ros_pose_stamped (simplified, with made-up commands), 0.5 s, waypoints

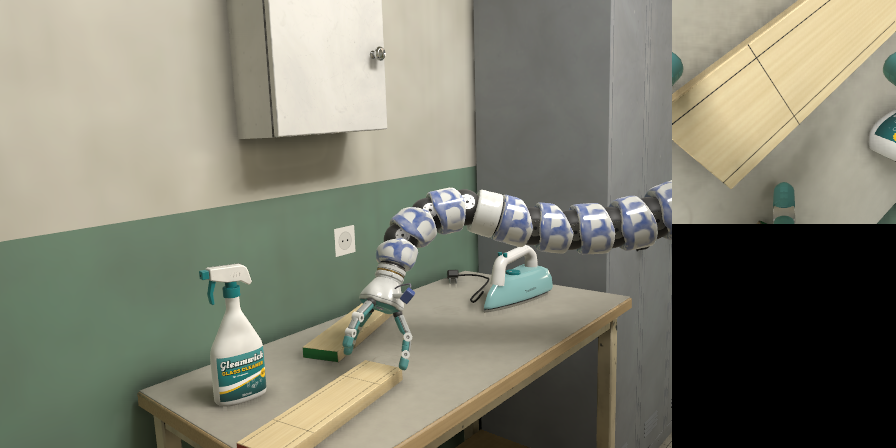R 715 486 76, -6 56 -83, 77 55 32, 133, tips 0 -75 146, 64 37 146, -64 37 146. Camera -58 1285 517, 71 -68 -16, -70 -72 -6
pose: {position: {x: 0.7146, y: 0.4858, z: 0.0756}, orientation: {x: -0.399, y: -0.868, z: -0.253, w: 0.150}}
gripper: {position: 0.1335}
thumb: {thumb_x: 0.0000, thumb_y: -0.0754, thumb_z: 0.1464}
index: {index_x: 0.0644, index_y: 0.0372, index_z: 0.1465}
middle: {middle_x: -0.0644, middle_y: 0.0372, middle_z: 0.1465}

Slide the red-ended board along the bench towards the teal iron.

pose: {position: {x: 0.7148, y: 0.4858, z: 0.0382}, orientation: {x: -0.407, y: -0.868, z: -0.238, w: 0.155}}
gripper: {position: 0.1076}
thumb: {thumb_x: 0.0000, thumb_y: -0.0606, thumb_z: 0.1464}
index: {index_x: 0.0529, index_y: 0.0309, index_z: 0.1465}
middle: {middle_x: -0.0529, middle_y: 0.0309, middle_z: 0.1465}
